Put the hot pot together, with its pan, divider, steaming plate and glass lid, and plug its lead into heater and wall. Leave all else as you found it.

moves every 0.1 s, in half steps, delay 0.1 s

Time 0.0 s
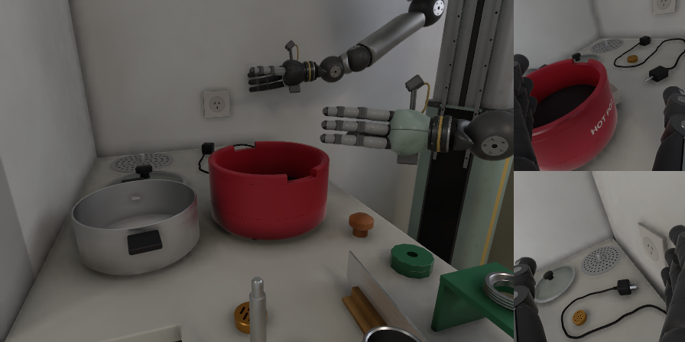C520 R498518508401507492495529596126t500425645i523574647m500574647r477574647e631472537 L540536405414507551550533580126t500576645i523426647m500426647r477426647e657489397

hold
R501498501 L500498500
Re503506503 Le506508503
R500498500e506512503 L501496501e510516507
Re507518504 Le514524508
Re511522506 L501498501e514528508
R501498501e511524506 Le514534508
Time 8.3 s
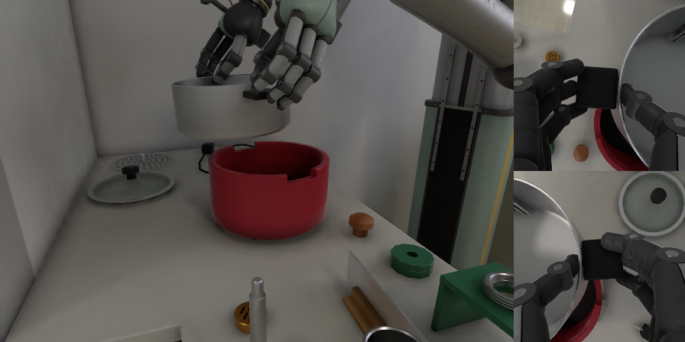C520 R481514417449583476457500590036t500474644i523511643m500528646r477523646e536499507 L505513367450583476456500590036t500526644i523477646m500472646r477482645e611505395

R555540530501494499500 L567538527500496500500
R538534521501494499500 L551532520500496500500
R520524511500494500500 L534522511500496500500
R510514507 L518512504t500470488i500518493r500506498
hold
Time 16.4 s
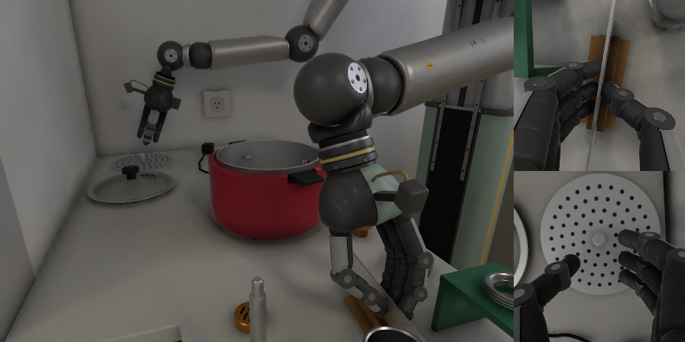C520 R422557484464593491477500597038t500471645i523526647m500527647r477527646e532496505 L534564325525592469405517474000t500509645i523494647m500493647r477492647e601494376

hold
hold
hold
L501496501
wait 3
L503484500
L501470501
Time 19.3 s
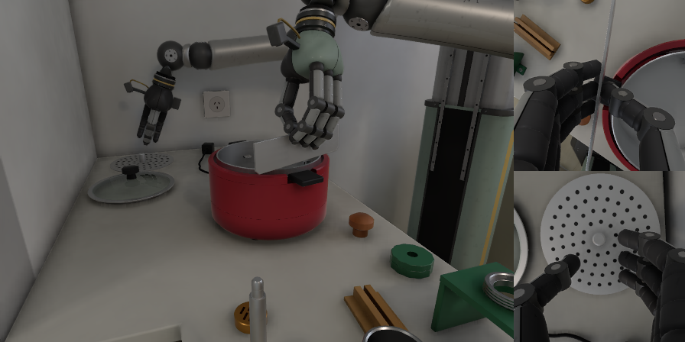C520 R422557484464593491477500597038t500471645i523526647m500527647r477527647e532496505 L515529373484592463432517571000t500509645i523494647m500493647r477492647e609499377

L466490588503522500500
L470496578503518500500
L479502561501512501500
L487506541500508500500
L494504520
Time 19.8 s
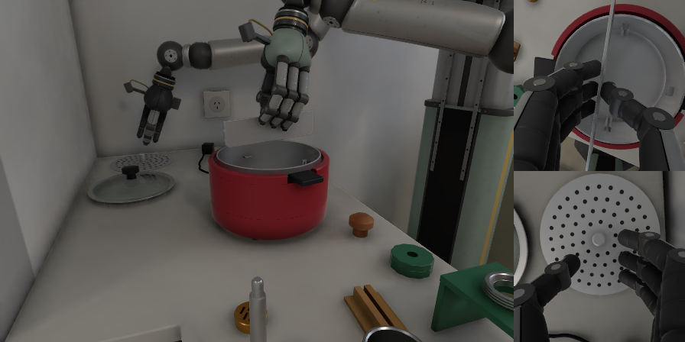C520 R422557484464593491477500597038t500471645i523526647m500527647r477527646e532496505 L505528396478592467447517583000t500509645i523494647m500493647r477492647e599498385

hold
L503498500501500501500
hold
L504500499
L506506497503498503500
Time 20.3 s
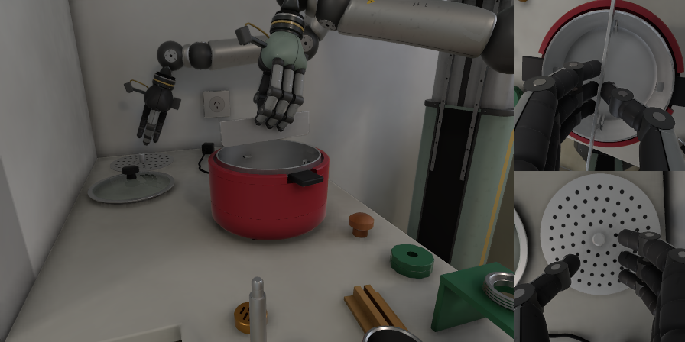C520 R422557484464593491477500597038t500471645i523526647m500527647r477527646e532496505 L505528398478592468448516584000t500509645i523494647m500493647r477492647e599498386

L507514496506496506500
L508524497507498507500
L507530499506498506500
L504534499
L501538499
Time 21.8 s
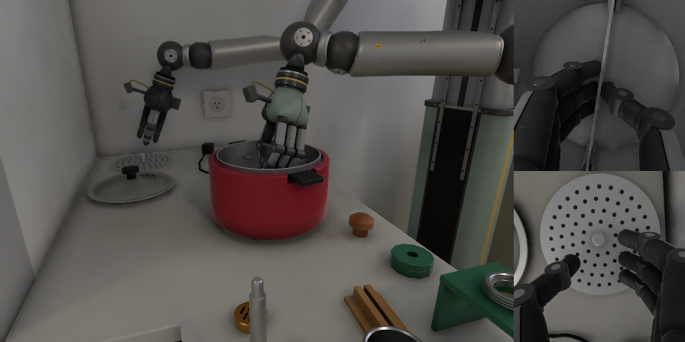C520 R422557484464593491477500597038t500471645i523526647m500527647r477527646e532496505 L505552397475592472445510583000t500509645i523494647m500493647r477492647e607503391

L504498499
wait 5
L503498497
hold
hold
R496514499t500501500i500498500m500498500r500498500 Lt500493497i500503499m500505498r500503499
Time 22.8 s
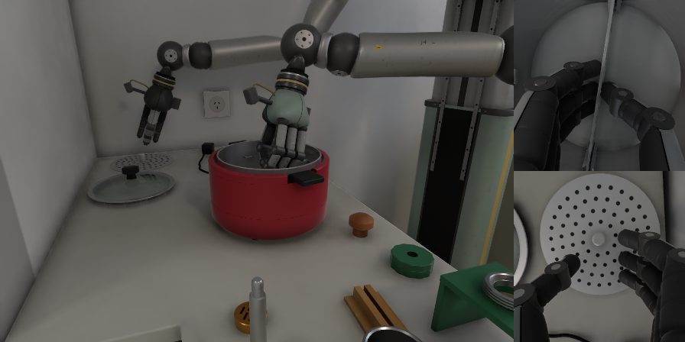C520 R422557484464593491477500597038t500471645i523526647m500527647r477527646e532496505 L505552397475592472445510583000t500509645i523494647m500493647r477492647e607503390

R487532496t500504500i500495500m500495500r500495500 L503496500t500498499i500501500m500502500r500501500
R484536496 Lt500501500i500499500m500499500r500499500
R487532496t500504500i500495500m500495500r500495500 L503494500
R490528496t500504500i500495500m500495500r500495500 L506476500t500501500i500499500r500499500
R494524497t500504500i500495500m500495500r500495500 L510454499i500499500m500499500r500499500
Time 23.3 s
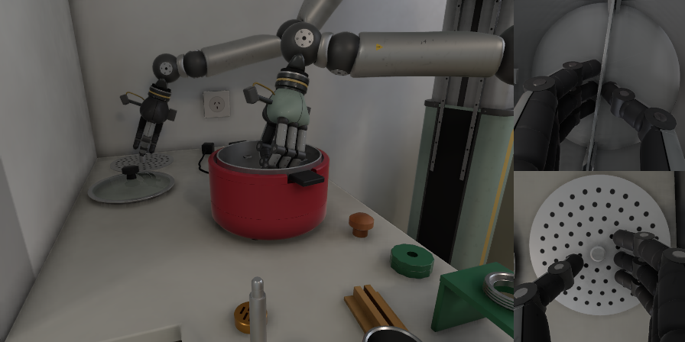C520 R417567483464593491477500597028t500476645i523521647m500521647r477521646e526491504 L506550397475592472445510583002t500511646i523492647m500492647r477491647e607503390

R499510499t500504500i500495500m500495500r500495500 L517436483500506503500t500503500i500497500m500497500r500497500
R501502499t500504500i500495500m500495500r500495500 L524424462501510504500t500506500i500492500m500493500r500494500
Rt500504500i500495500m500495500r500496500 L527428439503512503500t500505499i500493499
Rt500504500i500495500m500495500r500496500 L527436425504516504500i500495499r500497499e538518518
Rt500504500i500495500m500495500r500495500 L527444417503518506500m500498500r500499500e537520537
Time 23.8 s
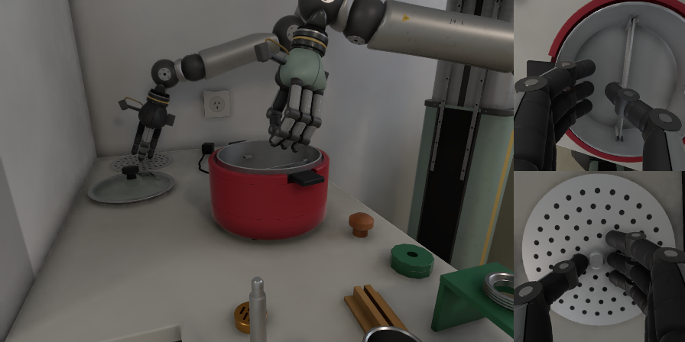C520 R417569483464593491477500597017t500480645i523514647m500515647r477516646e524490503 L510533387470592475452508587012t500515645i523486647m500486647r477486647e613504386

Rt500499500i500495500m500495500 L527452414501518507500
Ri500495500m500499500r500496500 L525456409501518507500
Ri500494500m500500499r500495500 L525460404503520508500
Ri500494500 L522466404501520507500
Rr500495500 L521474411503516506500
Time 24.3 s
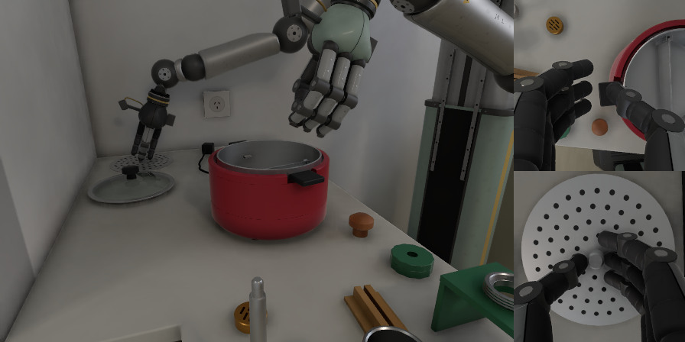C520 R417569483464593491477500597016t500479645i523507647m500512647r477510646e524490503 L517521363460590485469502595014t500516645i523485646m500485647r477485647e617508402

Rr500495500 L513486428501514504500
Rr500501500 L506498449500510503500
Rt500512496i500494497m500494498r500496498 L503500472
Rt500524489i500488493m500488495r500490494
Rt500531483i500484491m500483493r500485492
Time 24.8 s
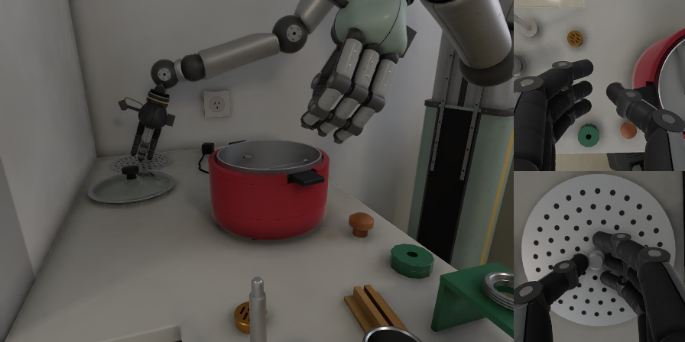C520 R417569483464593491477500597013t500482644i523501646m500512646r477506645e524490503 L519519348456589490478500597014t500516645i523485646m500485647r477485647e606505410

Rt500522489i500491495m500485494r500491496
Rt500513494i500498500r500498500
Rt500506497i500505503m500483494r500505503
R503490500500500500500t500504499i500505504
R503476500t500509497i500502502m500482494r500502502
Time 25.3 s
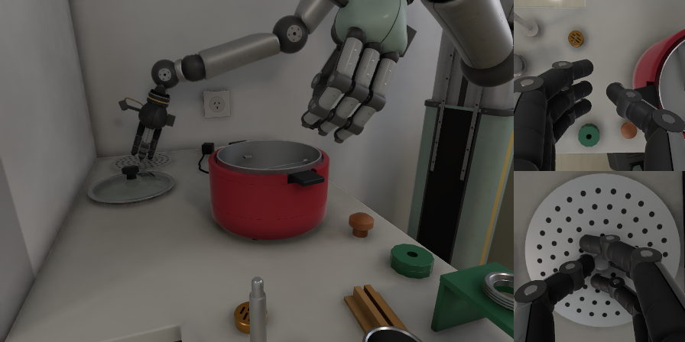C520 R417569483464593491477500597011t500486643i523493641m500515647r477497642e524490503 L519519348456589489477501597014t500516645i523485646m500485647r477485647e606505409

R507462496t500507497i500502501m500486495r500502501
R514448489500498500500t500509497i500499500m500486495r500500501e516514504
R530438476500494500500t500511496m500484494r500499500e527520501
R544432459500492500500t500514494i500497499m500482493r500497499e538526493
R558438445500490500500t500517492i500495498m500480492r500495498e541526487
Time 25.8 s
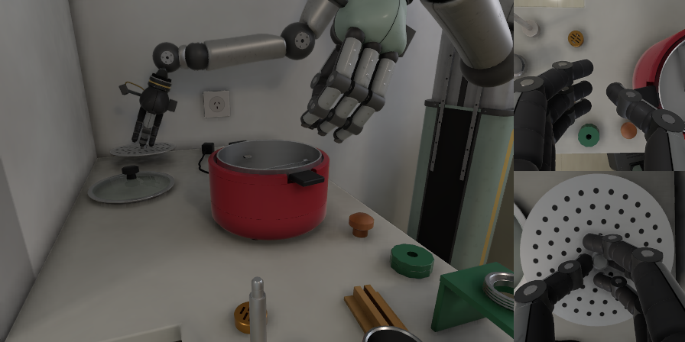C520 R422555477464593490473500596011t500486643i523494643m500515647r477499643e532496503 L519519348456589489477501597014t500516645i523485646m500485647r477485647e606505409

R564444439500488500500t500519491i500495497m500478491r500494497
R568448435500488500500t500521489i500494497m500475489r500494497
R569456436500488500500t500522488i500495497m500472487r500495497
R572462433500488500500t500520489m500471486
R573464432499488499500t500520489i500497498m500468484r500497498
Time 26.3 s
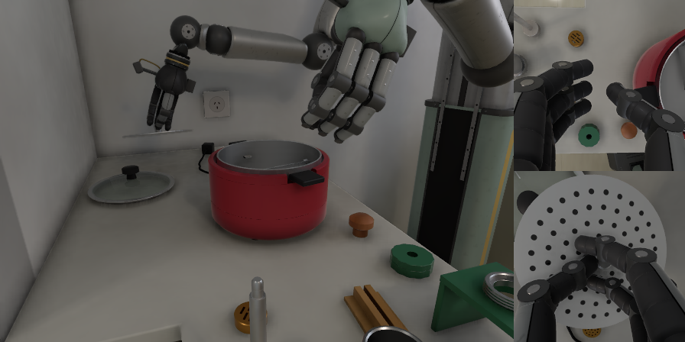C520 R441542460465593486463500593009t500491642i523487639m500518649r477491639e544502501 L519519348456589489477501597014t500516645i523485646m500485647r477485647e606505409

R572466433499486499500m500467484r500498499
R572468433500486500500t500519490
R572472433501488499500
R573474432501488499500
R573476432500486500500
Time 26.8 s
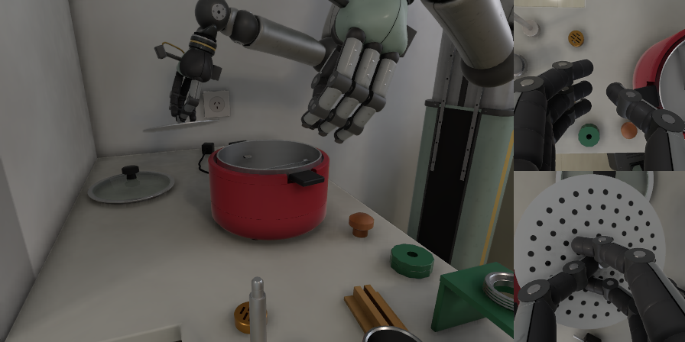C520 R458534443467593483453500588009t500491642i523485638m500518649r477489638e551505500 L519519348456589489477501597014t500516645i523485646m500485647r477485647e606505409

R575478431500486500500
R575478431499486499500m500466483
R573480432499486499500
R573482429500486500500
R575486431500486500500t500518491m500466482
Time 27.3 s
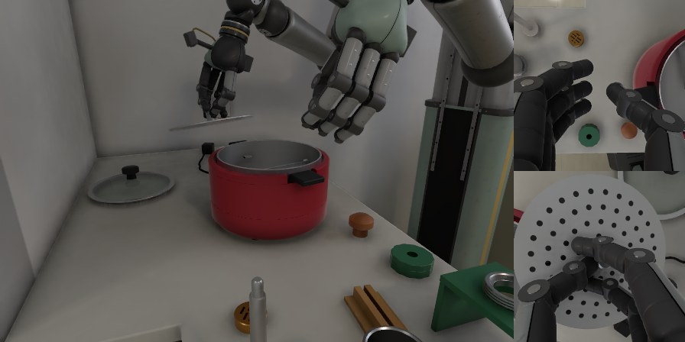C520 R479529423470593478442500581009t500491642i523485638m500518649r477489638e554506498 L519519348456589489477501597014t500516645i523485646m500485647r477485647e606505409

R573488432499486499500
R575490431499486499500
R572496433500488500500
R568504438500488500500
R554510452500490500500
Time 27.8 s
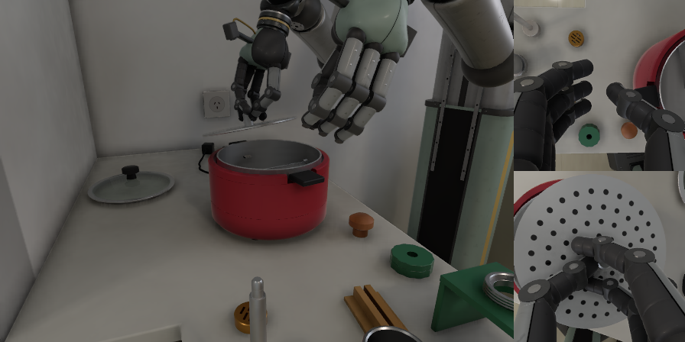C520 R499527404472593475432499573009t500490642i523485638m500518649r477489638e554505494 L519519348456589489477500597014t500516645i523485646m500485647r477485647e606505409

R537516469499494499500t500518491m500465481
R518514484497496500500
R508508494
hold
hold
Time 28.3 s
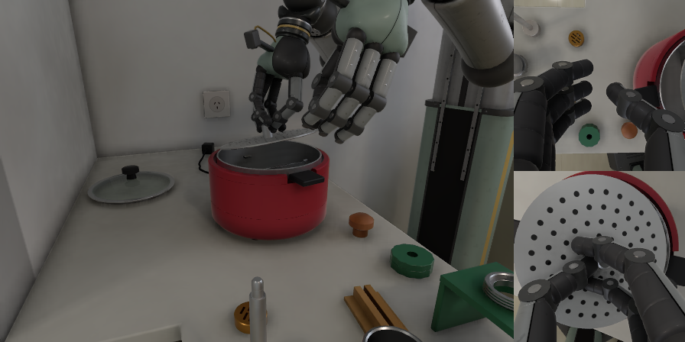C520 R505531397474593473429500570009t500490642i523485638m500517649r477489638e556504491 L519519348456589489477500597014t500516645i523485646m500485647r477485647e606505409

hold
Rt500517492m500464480
hold
R501496504
hold
hold
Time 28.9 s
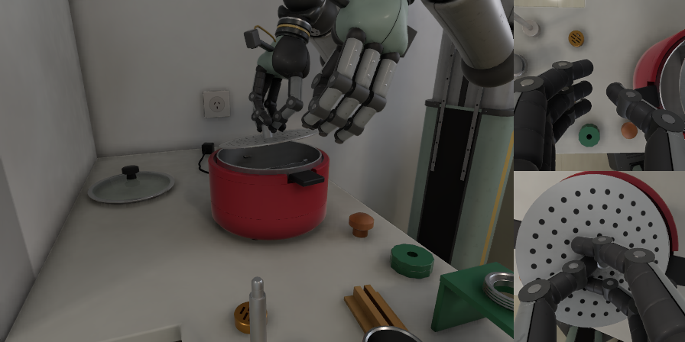C520 R505531397474593473429500570010t500490643i523485638m500517648r477489638e556504491 L519519348456589489477500597014t500516645i523485646m500485647r477485647e606505409

R500498503
hold
R501500501501500501500
R504504499506500506500
R506508497511500511500
R507510499514500514500
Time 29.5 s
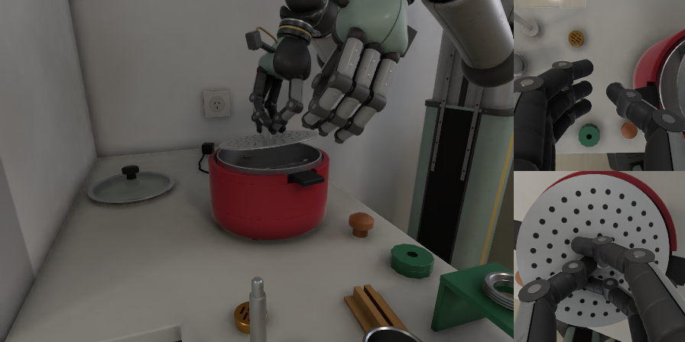C520 R506532397470592477429494570010t500489643i523485638m500517648r477489638e551503492 L519519348456589489477500597014t500516645i523485646m500485647r477485647e606505409

R506514500514500514500m500464479r500499500
R506524500510500510500
R504532499507500507500
R503536500
R503536503
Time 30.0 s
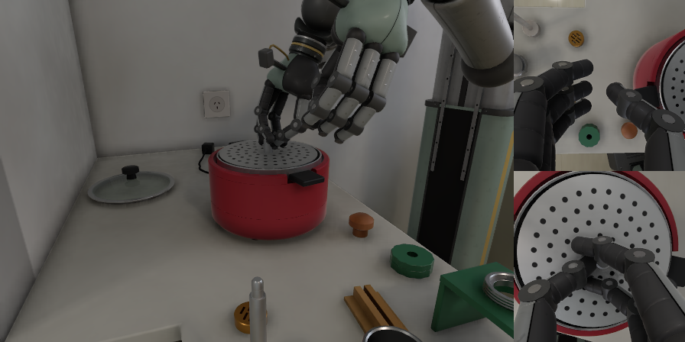C520 R506538396461591486430481569010t500489643i523485638m500516648r477489638e544500492 L519519348456589489477500597014t500516645i523485646m500485647r477485647e606505409

R503530503
R501520501
R501508501
hold
hold
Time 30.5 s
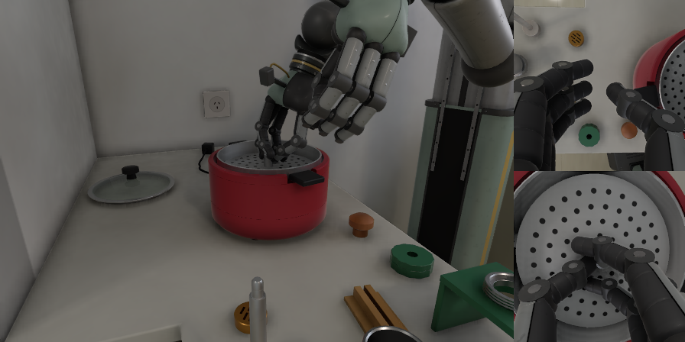C520 R506544396462591485430482569010t500489643i523485638m500517648r477489638e545501493 L519519348456589489477500597014t500516645i523485646m500485647r477485647e606505409

Rt500513494m500477490
Rt500505498m500489496
Rt500499500m500500501
R500498503i500501500m500500499r500501500
Rt500499500i500502500m500500499r500502500
Rt500499500m500500499
Rt500497500i500504501m500502500r500504501
R503494503t500491501i500513504m500504499r500513504
R503476506500502500500t500485501i500518505m500507498r500519505
R499456513497504500500t500485501i500530507m500508499r500525506
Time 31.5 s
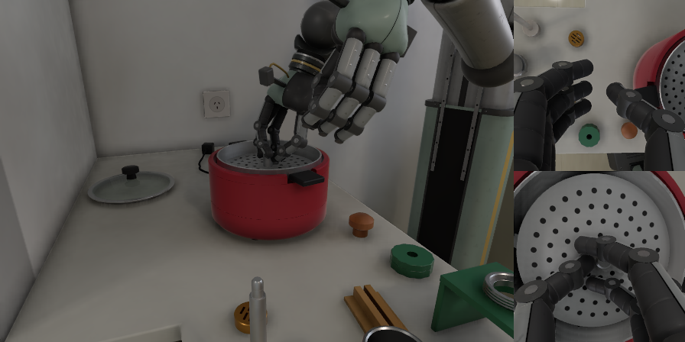C520 R506544397462591485430481569018t500485644i523490639m500521648r477493639e545501493 L519519348456589489477500597014t500516645i523485646m500485647r477485647e606505409

R470450530493508499500t500486501i500530506m500509500r500526505
R439458547492512497500t500487501m500510500r500523504
R418474557494512497500t500487501i500521502m500510500r500520502
R410490557494510497500t500488500i500516500m500510499r500516500
R405500555494510497500t500492500i500512500m500506500r500510500
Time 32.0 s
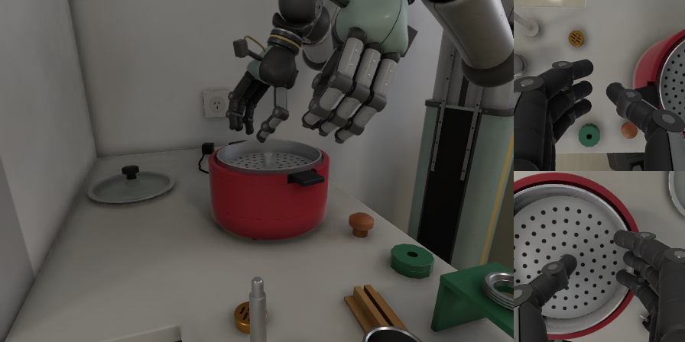C520 R495534406462591484435486575050t500466645i523525647m500533647r477527647e545502498 L519519348456589489477500597014t500516645i523485646m500485647r477485647e606505409

R407508554496510499500t500497500m500502500
R405512552496508501500m500499500
R405516552494508500500t500502500e493496496
R407518551496508499500e486492492
R407520551496508499500m500499500
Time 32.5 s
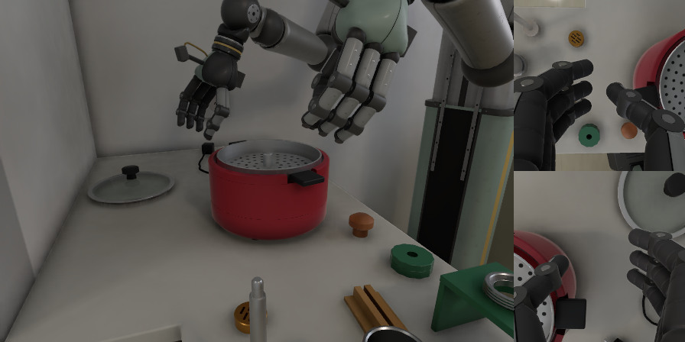C520 R468536420462591483442491581061t500460645i523536647m500538647r477536647e546503499 L519519348456589489477500597014t500516645i523485646m500485647r477485647e606505409

R407524548494508500500
R407528545494508500500
R410536543494510500500
R417538535494512500500
R436536524494510500500
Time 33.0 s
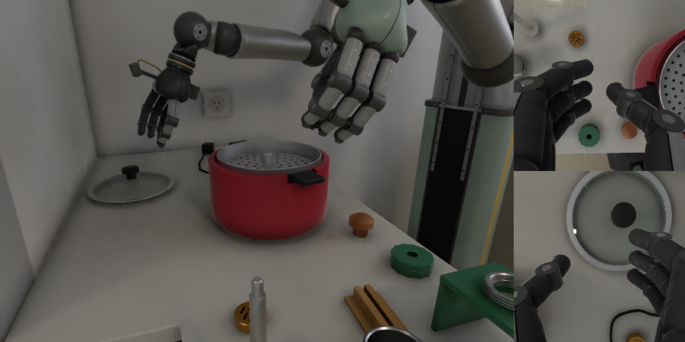C520 R440546434463591481449497586059t500461645i523536647m500537647r477536647e536497493 L519519348456589489477501597014t500516645i523485646m500485647r477485647e606505409

R459530513494508500500
R482518504497506500500
hold
hold
hold
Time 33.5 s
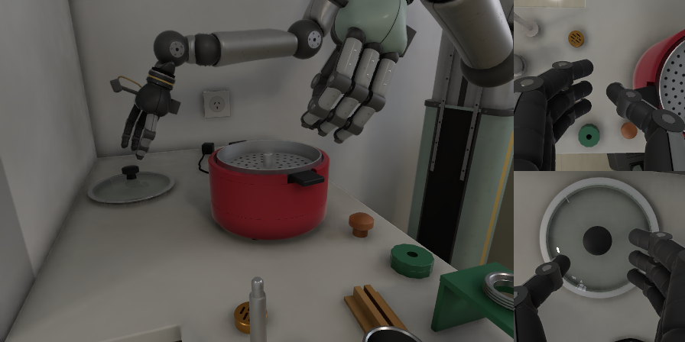C520 R431552436462591480454500589059t500461645i523536647m500537647r477536647e533494492 L519519348456589489477501597014t500516645i523485646m500485647r477485647e606505409

R494516497t500502500i500498500m500498500r500498500
R490532493t500505500i500495500m500495500r500495500
R489536492t500509500i500491500m500491500r500491500
R489532492t500511500i500489500m500489500r500489500
R490526493t500513500i500488500m500488500r500488500
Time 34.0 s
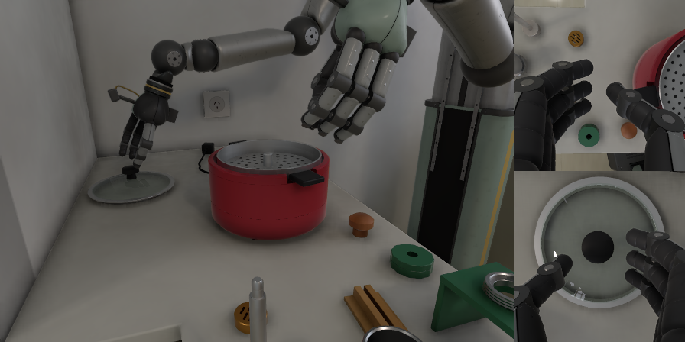C520 R429558435462591481454500589051t500464645i523533647m500533647r477533647e530491490 L519519348456589489477501597014t500516645i523485646m500485647r477485647e606505409

R492524494t500513500i500488500m500488500r500488500
R496514499t500513500i500489500m500488500r500489500
Rt500508497i500498499m500496499r500498499
Rt500520491i500494496m500488495r500494496
Rt500530484i500490494m500481492r500490494
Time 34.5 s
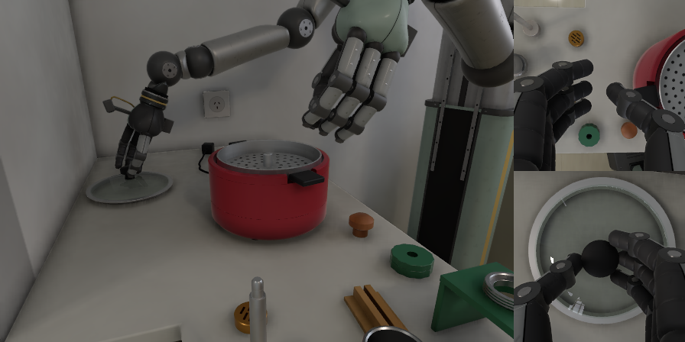C520 R427562433462590480454500589032t500475646i523517647m500525648r477517647e526487487 L519519348456589489477501597014t500516645i523485646m500485647r477485647e606505409

Rm500479492r500489495
Rt500529486i500490497m500473491r500490497
Rm500470491r500494499
hold
hold
R504486501m500470490
